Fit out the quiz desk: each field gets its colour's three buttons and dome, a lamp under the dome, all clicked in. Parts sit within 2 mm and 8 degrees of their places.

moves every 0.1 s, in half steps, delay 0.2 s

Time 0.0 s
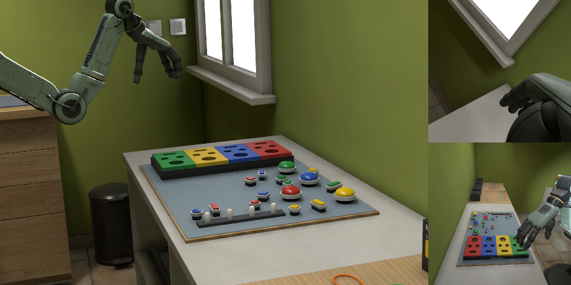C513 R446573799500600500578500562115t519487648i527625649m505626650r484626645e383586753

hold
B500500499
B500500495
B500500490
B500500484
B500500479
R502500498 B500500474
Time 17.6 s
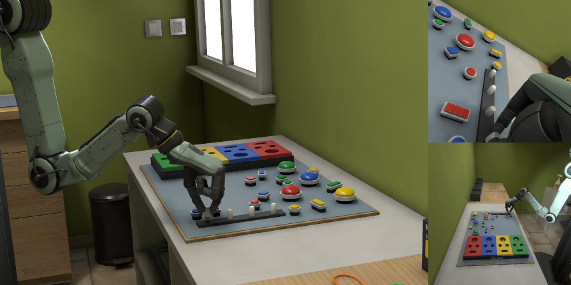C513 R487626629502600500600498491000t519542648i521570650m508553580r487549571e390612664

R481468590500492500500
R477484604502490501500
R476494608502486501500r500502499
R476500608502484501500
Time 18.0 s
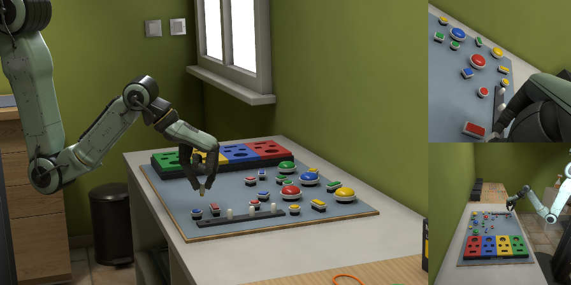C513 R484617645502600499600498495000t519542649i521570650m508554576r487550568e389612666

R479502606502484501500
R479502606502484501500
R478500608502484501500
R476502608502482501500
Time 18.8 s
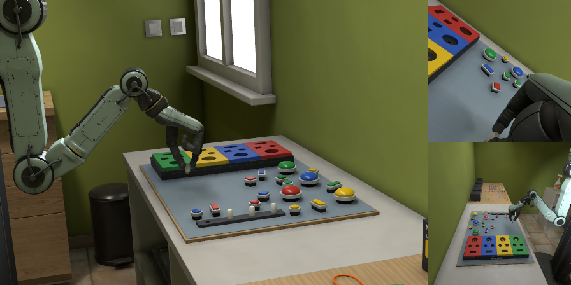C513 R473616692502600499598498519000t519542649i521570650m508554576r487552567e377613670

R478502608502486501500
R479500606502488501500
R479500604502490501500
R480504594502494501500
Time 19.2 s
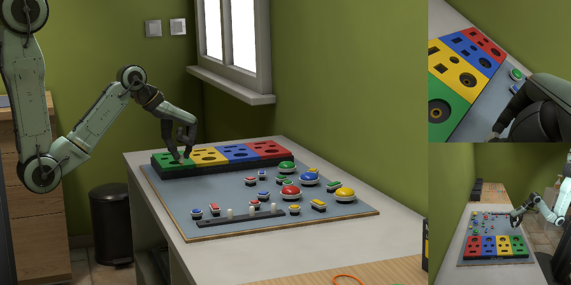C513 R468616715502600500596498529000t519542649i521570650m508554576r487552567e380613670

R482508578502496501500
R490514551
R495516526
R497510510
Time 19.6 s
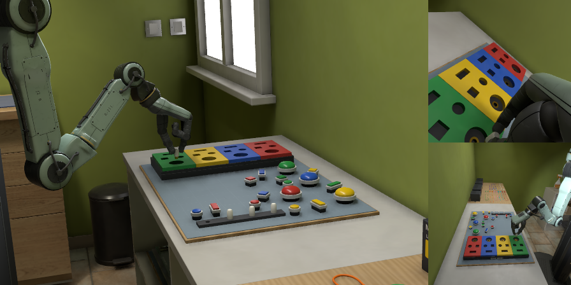C513 R464618734502600500594498533000t519542649i521570650m508554576r487552567e385612674

hold
hold
hold
R501506498501500496500
R499512496502500492500
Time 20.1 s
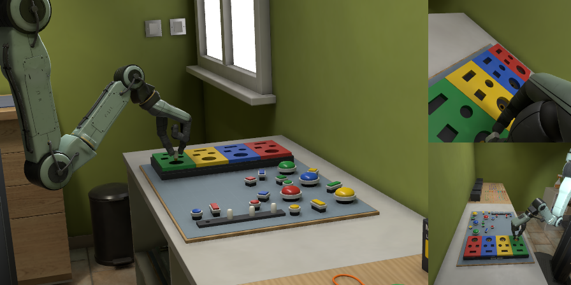C513 R464619737502600500594498533000t519542649i521570650m508554576r487552567e385612674

R499514496
R499514498
R500514500
R501510502
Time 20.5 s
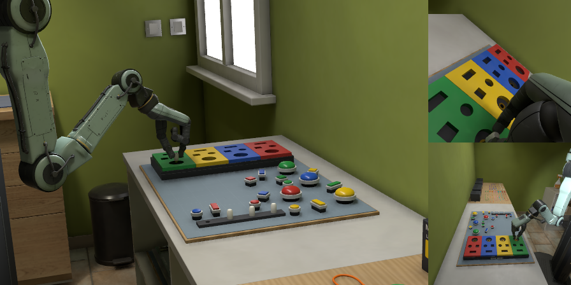C513 R464621736505600501594495533000t519542649i521570650m508554576r487552567e382613671

R500506500
hold
R500502500
hold
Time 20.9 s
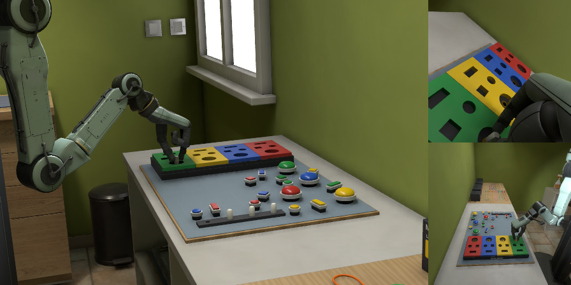C513 R464624736505600501594495533000t519542649i521570650m508554576r487552567e381613670

hold
hold
Rt501506498i501493498
Rt500499500i500499500
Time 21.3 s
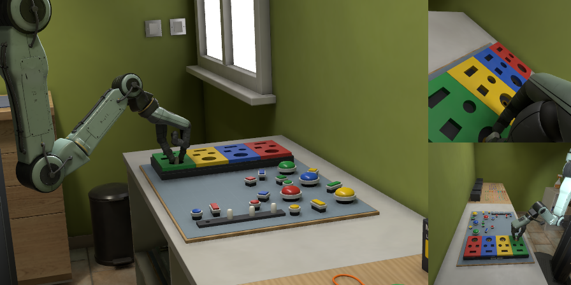C513 R464624736505600501594495533000t519542649i521570650m508554576r487552567e380613670

Ri500501500
hold
Rt500500499i500501500
Rt500499500i500501500
Rt500495500i499505499m500500501r500500501
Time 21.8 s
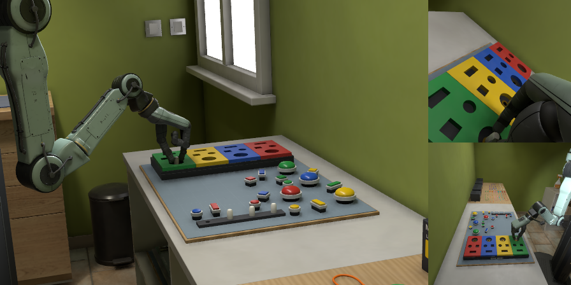C513 R464624736505600501594495533003t519540649i521571651m508554576r487552567e380613670

Rt501493500i499508499m500501504r500498505
Rt500495500i499506500m500500506r500499506
Rt500498500m500496507r500499506
Rm500498507r500499506
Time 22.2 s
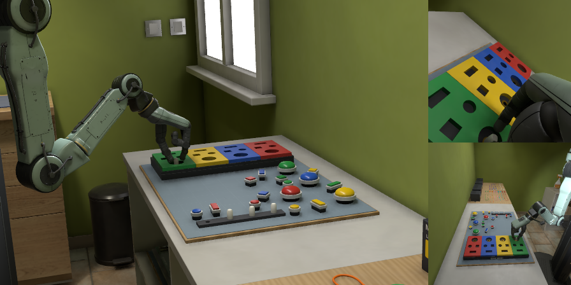C513 R464624736505600501594495533010t519536648i521576650m508554578r487551569e380613670

Ri500499500m500500506r500498505
Rm500502504r500498504
Rm500500503
Rm500500502
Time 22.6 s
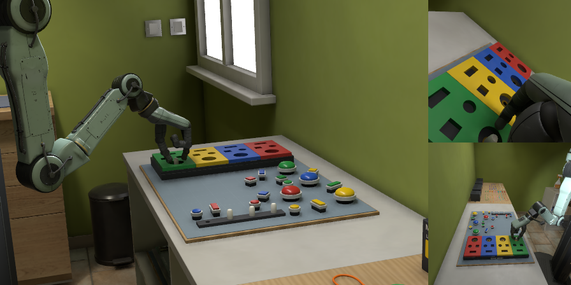C513 R464624736505600501594495533013t519534648i520579650m508552587r487549577e380613670

hold
hold
R500490500
R498480499
R489480495499500504500
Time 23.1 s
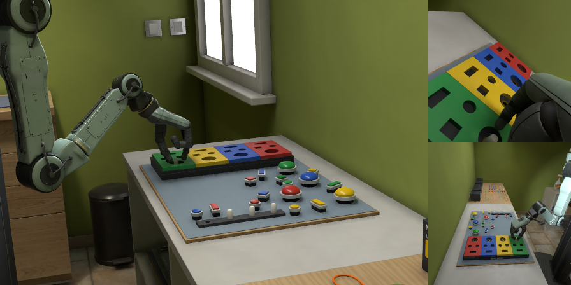C513 R464624736505600501594495533013t519534648i520578650m508552590r487548579e380613670

R479486492498500506500
R476494489498500506500
R476498489498500506500
R485506494
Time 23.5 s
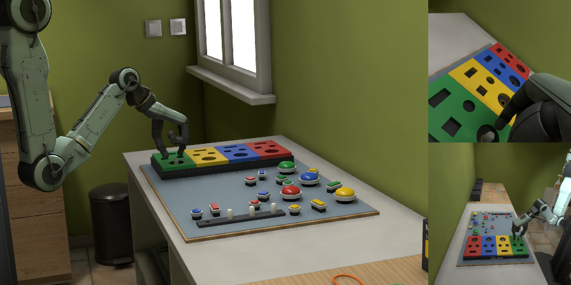C513 R461620735503600501594497533013t519534648i520578650m508552590r487548579e381613671

R496514499
R502520499499500502500
R503528497
R501536496
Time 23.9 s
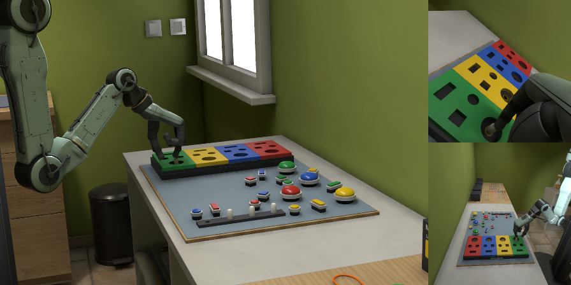C513 R458621734501600501594499533012t519534648i521577650m508552590r487548579e380613670

R499542496i499504501
R499542496
R497538495i499506502
R495526496i498508503
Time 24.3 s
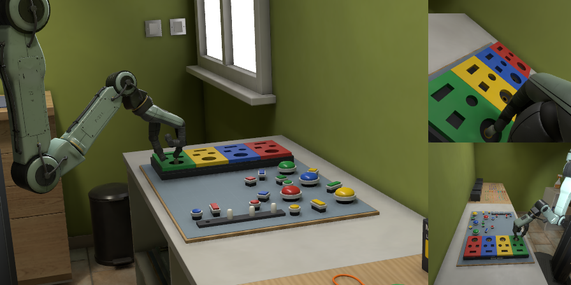C513 R459622734503600503594496533011t519534649i521574648m508552590r487548579e378612668

R492510498i498509503
R494498500
R498490501i499507502
R500488500
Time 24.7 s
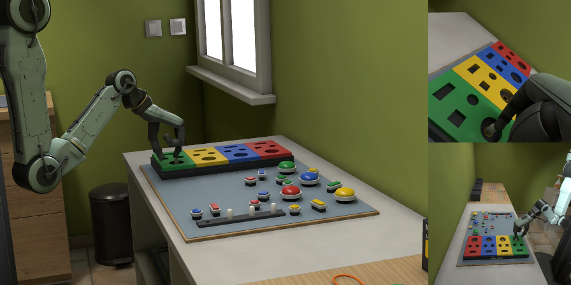C513 R458622734502600501594498533012t519534649i520578650m508552590r487548579e379613669

Ri500498499
Ri500495498
hold
Rt500498500i500501500
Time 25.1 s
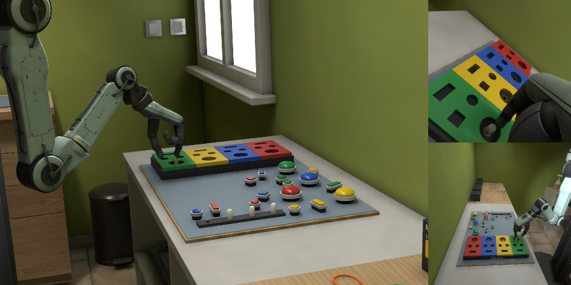C513 R458620734500600500594500533014t519534648i520581651m508552590r487548579e381613671

R505492491t500495500i499505500
R509482476t500492500i499508500
R520484450t500492500i499507500
R532492424
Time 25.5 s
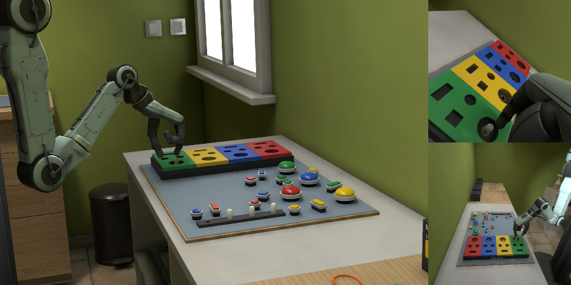C513 R459619732500600500594500533018t519530649i520582650m508552590r487548579e381613671

R537498411500502500500i500502500
R538500409
R537500411499502498500
R537500411499504498500
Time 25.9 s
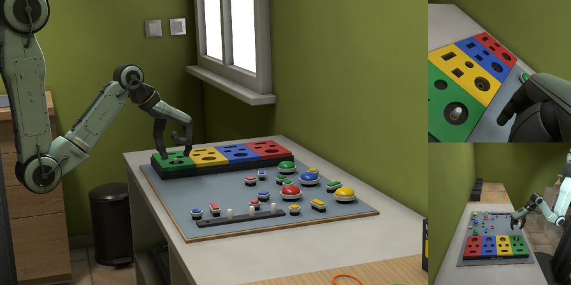C513 R466617715500600501595500533027t519524648i519588650m508552590r487548579e379613669

R537500411498504499500
R538500409498504499500
R539500407498504499500
R542502404498504499500
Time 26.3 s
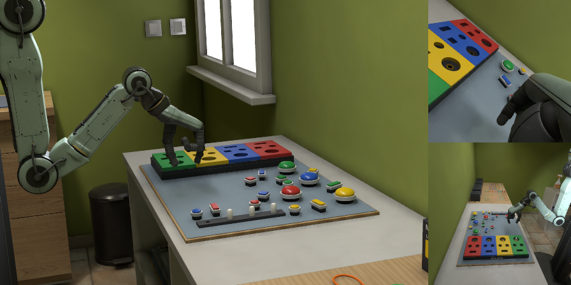C513 R474617696500600501595500531027t519524648i520588650m508552590r487548579e379613670

R543500400498504499500
R543500398498504499500
R543500398499504498500
R543500398499504498500
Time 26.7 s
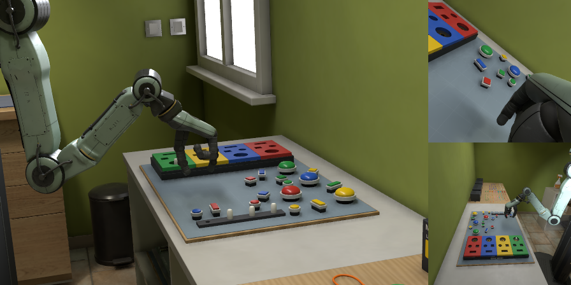C513 R483617674500600501596499528027t519524648i520588650m508552590r487548579e386612669

R543500398498504499500
R543500400
R540502403498502499500
R537506413
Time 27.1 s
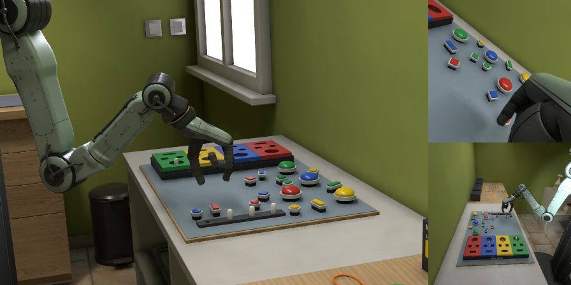C513 R493617651501600501597499526027t519524648i520588650m508552590r487548579e398611664

R530512431
R518518459
R507518481
R501512496
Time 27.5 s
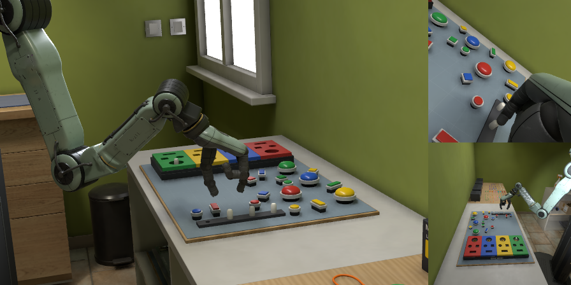C513 R500619634501600501597499525027t519524648i520588650m508552590r487548579e407608656

hold
hold
hold
R500508500t500503500i500497500
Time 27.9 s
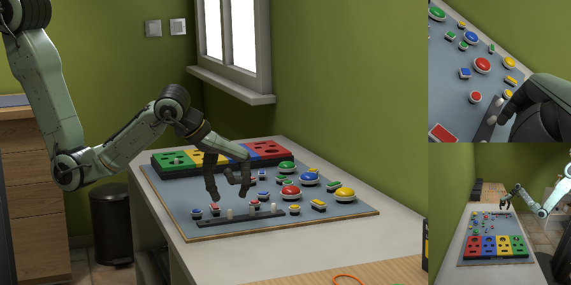C513 R500621632501600500597499525027t519524648i520588650m508552590r487548579e407608655

R500516500t500505500i500495500
R500524500500502500500t500505500i500495500
R500530500t500504500i500494500
R500528500t500504500i500494500
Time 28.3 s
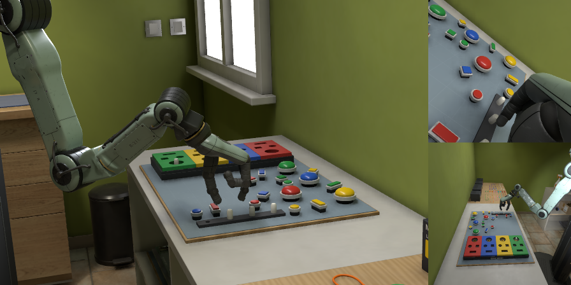C513 R500624632501600500597499525022t519527649i520584650m508552590r487548579e406608656

R500524500i501494500
R500518500t500504500i501494500
R499512502t500504500i501494500
R500506500t500504500i500494500
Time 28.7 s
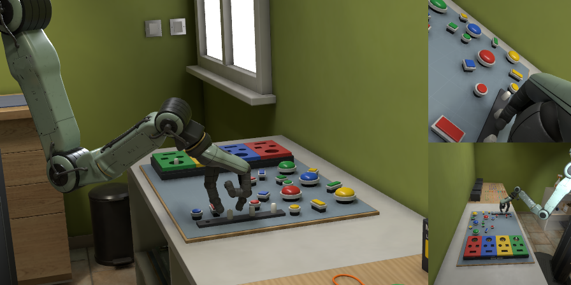C513 R500629632501600500597499524014t519532649i521577650m508552590r487548579e404609657

R500502500t500504500i500494500
Rt500504500i501494500
Rt500504500i501494500
Rt500505500i501494500
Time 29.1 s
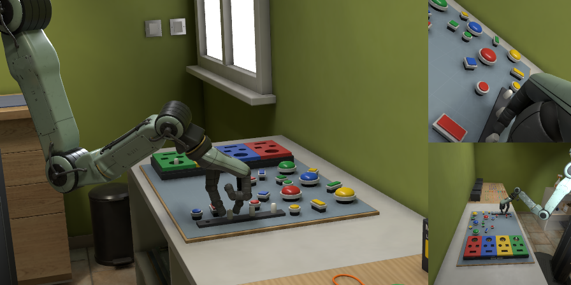C513 R501631632501600500597499524005t519537649i521570651m508552590r487548579e403609657

Rt501504499i501495498m500500499
Rt501508497i501491496m500500496r500501497
Rt501513496i502487495r500500496
R500498500i502489496m500500496
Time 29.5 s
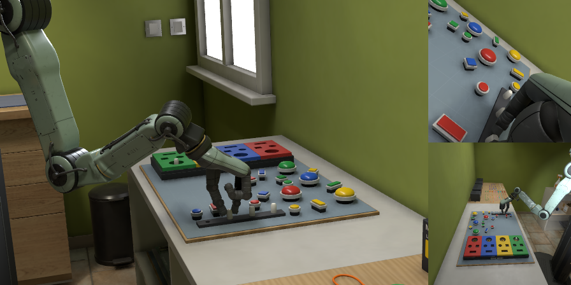C513 R500630632501600500597499524003t519538649i522567651m508552589r487548579e403609657

R500486500t502514497i502488496m500500496r500500497
R499470502t502513496m500500496r500500497
R498450516m500500496r500500497
R496440536m500500496r500501497
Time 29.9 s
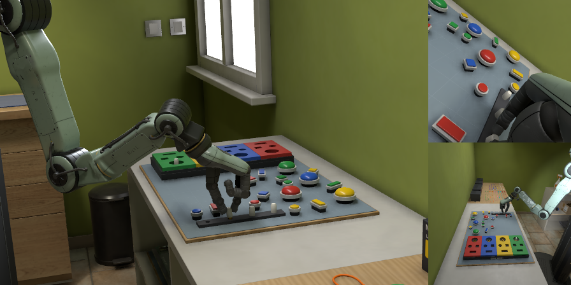C513 R500629632501600500597499524002t519539649i522566650m508553583r487549574e403609657

R494450567i502487495m500500496r500501497
R489470592500500500500
R487486604m500501497r500501497
R488494609
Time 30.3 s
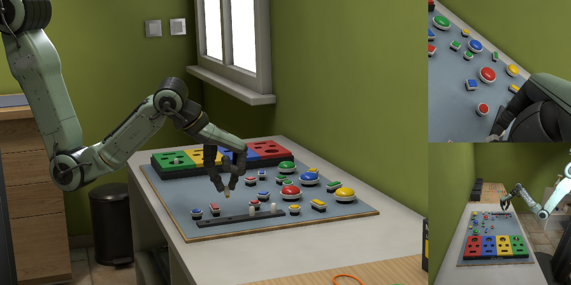C513 R499618643502600500597498524002t519539648i522566650m508553578r487549570e405609658

R488500609
R487500606i502488496r499502499
R489500607
R488500609
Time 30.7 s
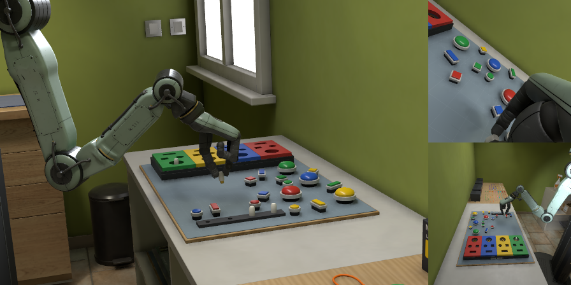C513 R496616667502600499597499524002t519539648i522566650m508554576r487550568e400611666

R486500608
R486500608
R489500607502498501500
R489500607
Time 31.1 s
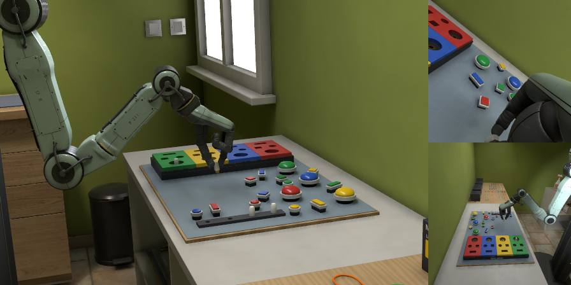C513 R494616691502600499597499524002t519539648i522566650m508554576r486552567e397611671

R488500609
R488500609
R488500609
R487500604t503513497
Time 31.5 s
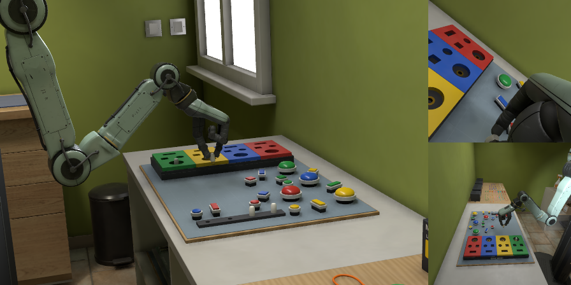C513 R491616715501600499597499525002t519539648i522566650m508554576r486552567e398611676

R488502594
R491508578
R494512550
R497514526
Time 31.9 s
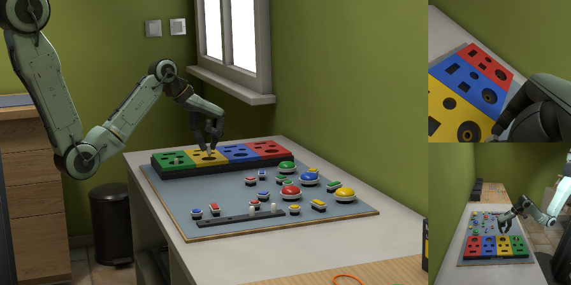C513 R488617737501600499597499525002t520539649i522566650m508554576r486552567e401609684

R500510508
hold
hold
hold
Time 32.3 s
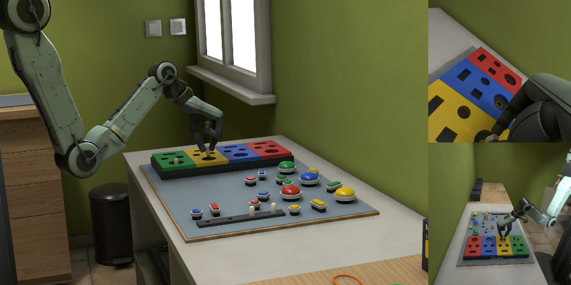C513 R488619743501600500597499525002t520539649i522566650m508554576r486552567e402609687

R500506500
R501512498
R499514498
R499514498
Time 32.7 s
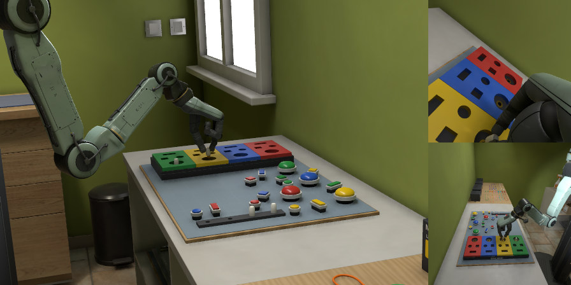C513 R488620743501600500597499525002t520539649i522566650m508554576r486552567e401609686

R500512500
R500510500
R500508500
hold
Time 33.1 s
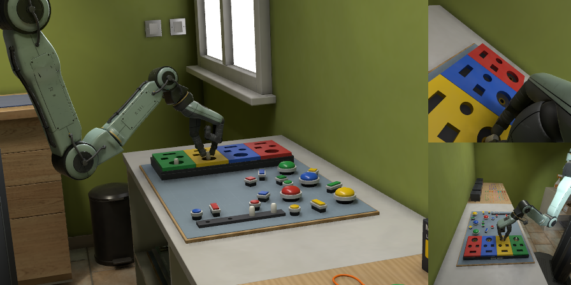C513 R488623742501600500597499525002t520539649i522566650m508554576r486552567e400610685

R500502500
hold
hold
hold
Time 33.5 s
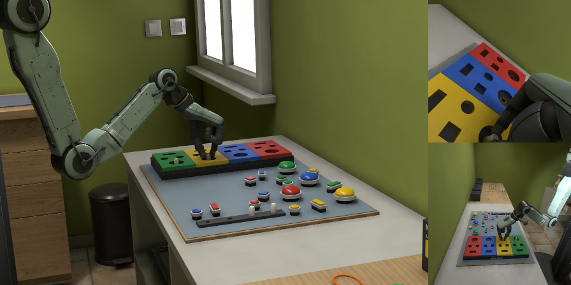C513 R488624742501600500597499525002t520539649i522566650m508554576r486552567e399610685

Rt501507498i501494498
Rt501500500i500499500
Rt500499500i500501500
R502500501
Rt500499500i500501500
hold
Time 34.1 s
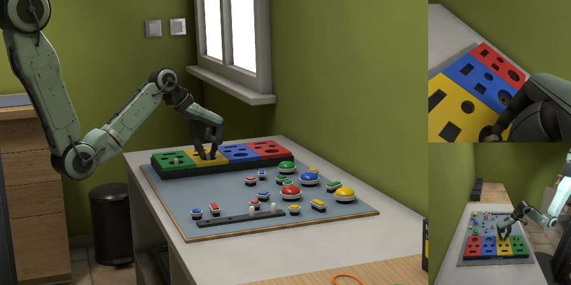C513 R488624742501600500597499525004t520537649i522567651m508554576r486552567e399610685

Rt500495500i499505500m500500501r500500501
Rt500493499i499510499m500500502r500498505
Rt500495500m500499508r500499506
Rt500499500m500499506r500499506
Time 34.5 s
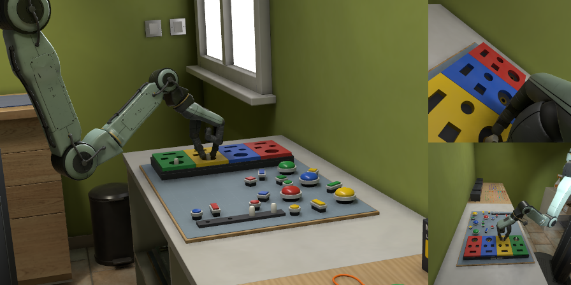C513 R488624743501600500597499525007t520535649i522569651m508554576r486552567e400610685

Rt500502500m500497506r501499506
Rt500503500m500498505r501498505
Rr500498504
hold
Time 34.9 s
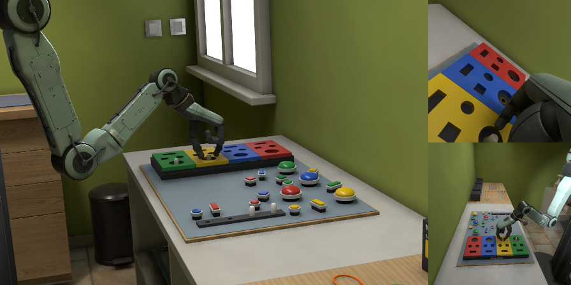C513 R488624743501600500597499525015t519531649i521578650m509552584r486550575e400610685

Rt500501500m499501502
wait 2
Rm500501501
hold
Rm500501501
hold
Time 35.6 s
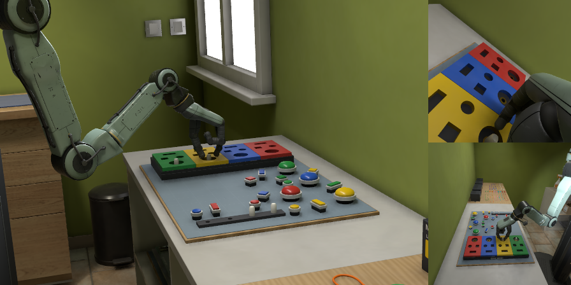C513 R488624743501600500597499525012t520534649i521579650m508552589r486548579e400610685

R500494500
R500484500
R495480496
R483484493
R473490492501500502500
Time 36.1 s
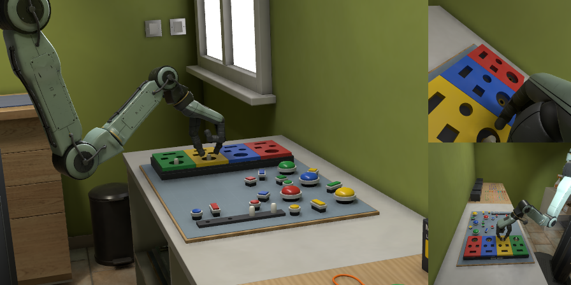C513 R488622742502600500597498525013t520534649i521578650m508552589r486548579e400609685

R471496492
R481502495499500502500
R493510496
R499516498
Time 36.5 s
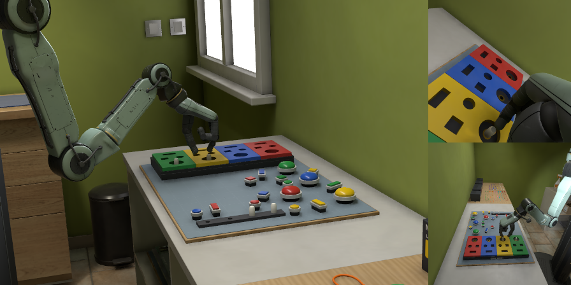C513 R483620741501600501597499525013t520534649i521578650m508552589r486548579e398610684

R501522498
R501530496
R501538496i499502501
R501540496i499505502
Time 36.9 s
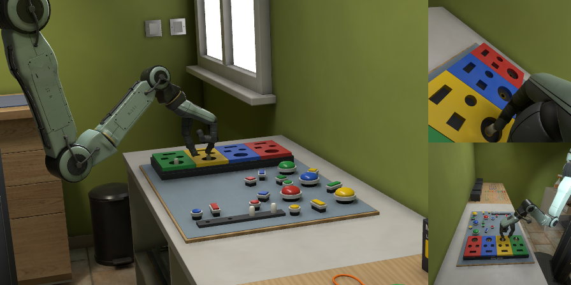C513 R482622741502600501597498525011t520534649i521575648m508552589r486548579e396610683

R499540496i498507503
R497530495i498510504
R494516498i498512504
R494504500i498512504
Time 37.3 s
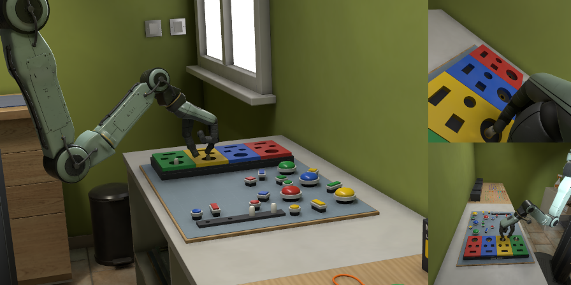C513 R483622741503600503597496525009t520534649i522572648m508552590r486548579e396611682

R498492499i498512503
R498490499i498508501
Ri500500499
Ri501495498
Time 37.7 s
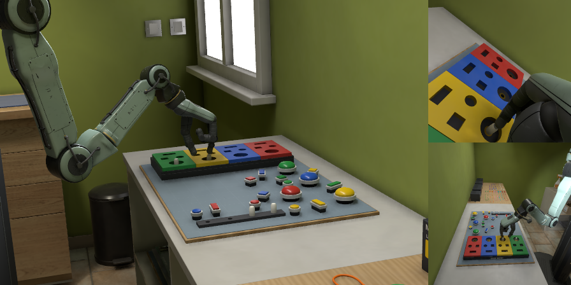C513 R482621740501600501597499525015t520534649i520584652m508552590r486548579e397611683

R500498500i501495499
Ri500497499
R502500501
R502502501
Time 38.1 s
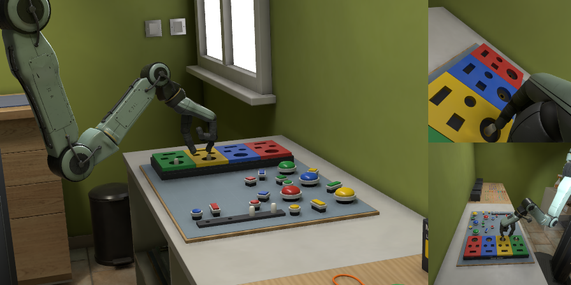C513 R482620740500600500597500525013t520534649i520580650m508552590r486548579e398610684

R500504500
R500510500
R502520501
R502526499
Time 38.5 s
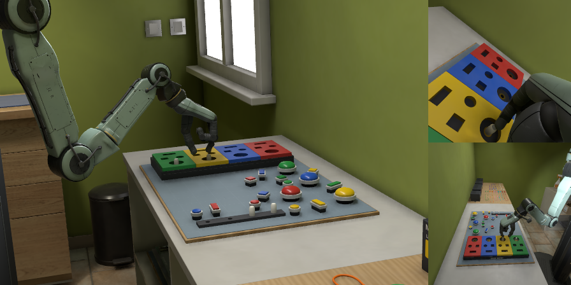C513 R482620741500600500597500525013t520534649i520579650m508552590r486548579e398610684

R501534496498500501500
R500542494
R499546496i499503502
Ri499505503
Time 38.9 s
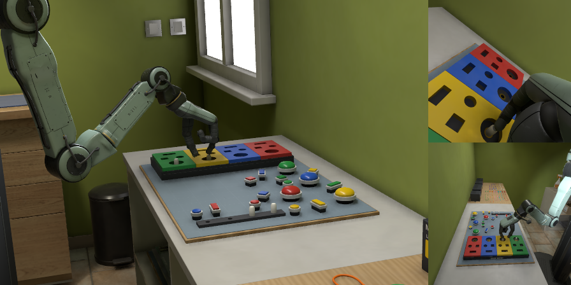C513 R483622741503600501597497525011t520534649i521575648m508552590r486548579e396610683

R495534496i499507503
R492520498i499509503
R492504500
R494492500i499508502
